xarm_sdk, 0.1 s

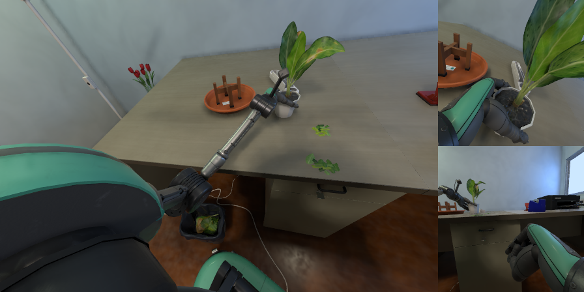R 350 -235 678, 42 71 -57, 86 -10 51, 0, tips 21 44 81, 18 47 124, 7 44 75, -10 40 66, -22 39 60. L 756 209 821, 71 -47 -52, -56 -83 -1, 96, tips 17 14 122, 22 -102 124, 3 -92 126, -18 -86 124, -35 -73 111. Base. Head 38 36. Camera 179 54 1181, 46 50 -73, 60 -79 -16
right.set_servo_cartesian([350.3, -234.8, 677.6, 138.2, -40.6, 113.2])
right.set_gripper_position(0)
right.move_thumb(20.9, 43.5, 80.7)
right.move_index(17.5, 47.4, 124.4)
right.move_middle(6.5, 43.7, 74.8)
right.move_ring(-10.2, 39.9, 66.2)
right.move_little(-22.3, 38.8, 59.7)
left.set_servo_cartesian([755.6, 209.4, 820.9, -178.6, -58.7, -35.3])
left.set_gripper_position(850)
left.move_thumb(16.8, 14.0, 122.0)
left.move_index(22.0, -102.1, 124.4)
left.move_middle(3.2, -92.1, 126.3)
left.move_ring(-17.7, -86.4, 124.1)
left.move_little(-35.4, -72.6, 111.5)
base.move(0.0, 0.0, 0.0)
head.move(38.0, 36.0)

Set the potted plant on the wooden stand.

right.set_servo_cartesian([350.4, -234.7, 677.6, 138.3, -40.6, 113.2])
right.move_thumb(21.5, 43.9, 80.9)
right.move_index(17.6, 46.8, 124.2)
right.move_middle(6.5, 43.7, 74.7)
right.move_ring(-10.1, 40.0, 66.7)
right.move_little(-22.0, 38.6, 60.0)
left.set_servo_cartesian([755.8, 209.3, 833.5, -179.0, -58.8, -34.9])
left.set_gripper_position(718)
left.move_thumb(12.1, 3.5, 124.6)
left.move_index(22.7, -94.3, 126.1)
left.move_middle(3.2, -83.3, 125.8)
left.move_ring(-17.0, -77.6, 123.7)
left.move_little(-32.7, -67.1, 111.3)
head.move(37.9, 36.0)
